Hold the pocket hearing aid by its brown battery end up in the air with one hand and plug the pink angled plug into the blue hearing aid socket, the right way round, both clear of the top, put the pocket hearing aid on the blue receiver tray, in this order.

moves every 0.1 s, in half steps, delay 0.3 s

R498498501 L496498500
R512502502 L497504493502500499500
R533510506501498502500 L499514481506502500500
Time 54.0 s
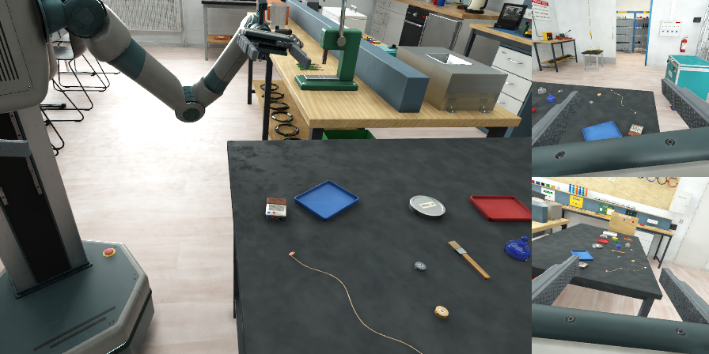C532 R415565352599507514515491402128e291623347 L513552463528507404405484472128e440612537

R563522511500498504500 L500528468510504498500
R590532515500496504500 L500542452514506498500
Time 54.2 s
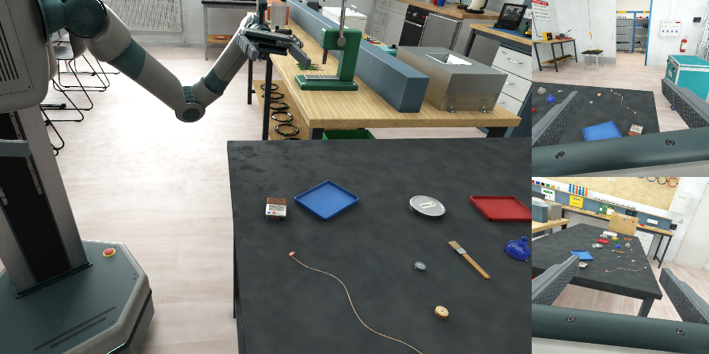C532 R415565352599507514515491402128e292623347 L513552463528507404405485472128e440612537

R609538518499496507500 L501550444516506498500
R619542521499494507500 L500556437519508499496
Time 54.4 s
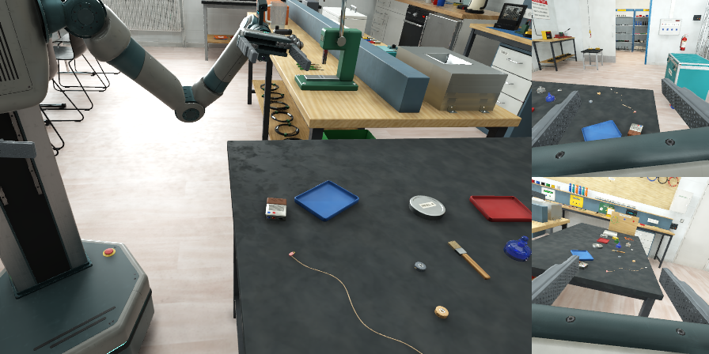C532 R420567353599508515516492402128e296623348 L513554461527509404405485472128e440611536

R621542522499494509500 L499556438521508498500
R621544522499494509488 L499558438523508497490
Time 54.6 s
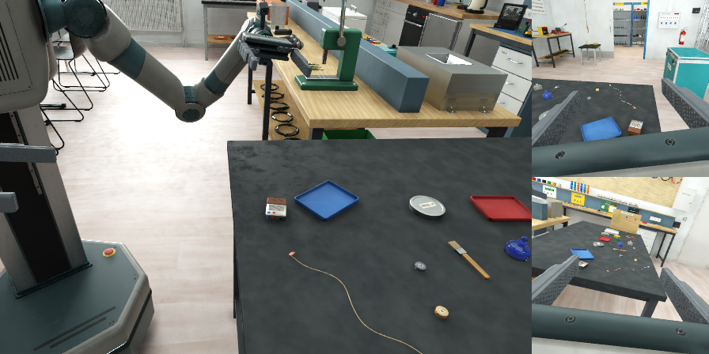C532 R429570354598510516517492402128e303624349 L514558456525513404404487473128e441611536

R621544522499494509500 L499558440523508497500
R621546522499494509488 L499560440523508497493
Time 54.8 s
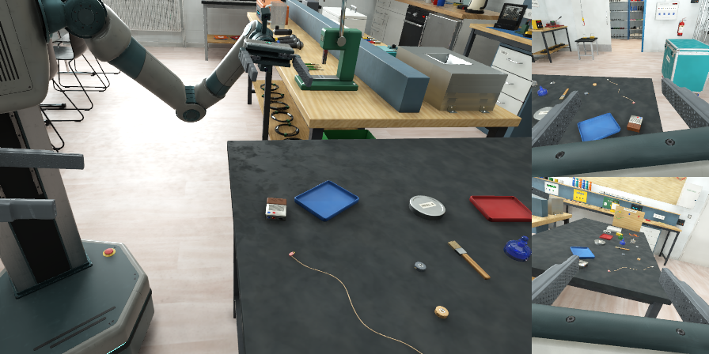C532 R439574356598512518519492402128e311624350 L514563451523519404404489475124e442610536

R621546522497494510500 L497560441523510497500
R621548522498494512487 L497560441523510497493
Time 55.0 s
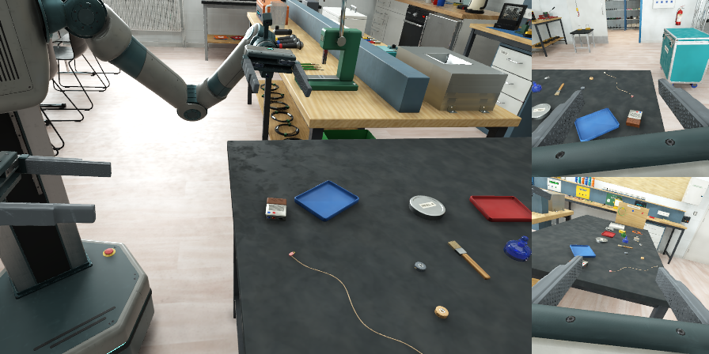C532 R449577358597514520521492403116e319623351 L514568446521524405403491477118e444609536

R619550523498494512500 L498562442525512498500
R619550523500494511487 L497564445525512498491
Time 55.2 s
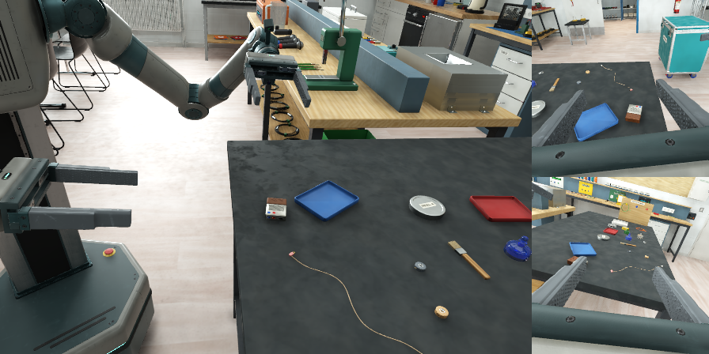C532 R459581359596517522523493403105e327621352 L514573441518530407403493479111e446608536

R619550523500494511500 L497564445527512498500e539476484
R617552522499492513484 L496566448527514498491
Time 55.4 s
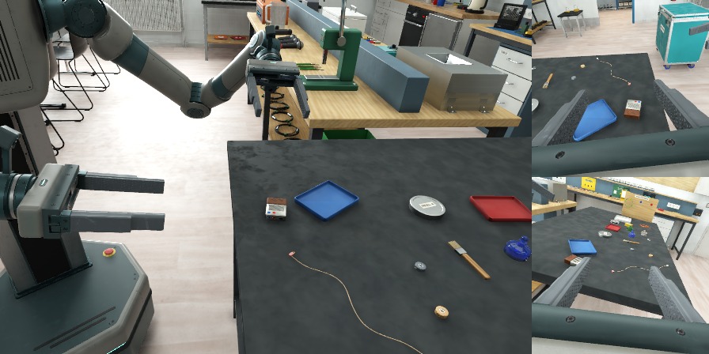C532 R469586361595520524525493404092e335619353 L515579436516536408402495481104e448606535

R616556524499492513500 L496566448527514498500
R615558522497492514480 L496568452530516499490
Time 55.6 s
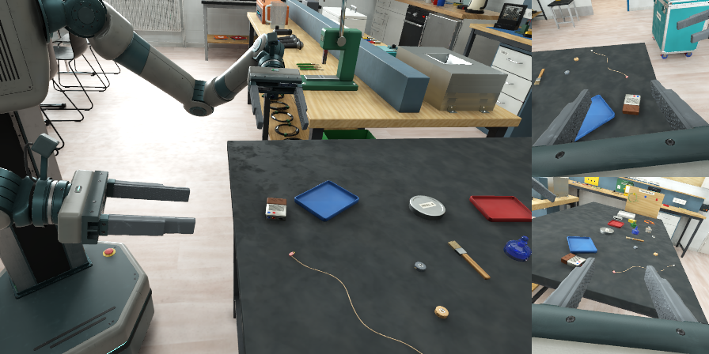C532 R479590363594523526528494404079e342615354 L515584431513543411401497485095e452604534

R614560525498490516500 L495570455532518498500
R611562524499490518483 L493572457533520497496
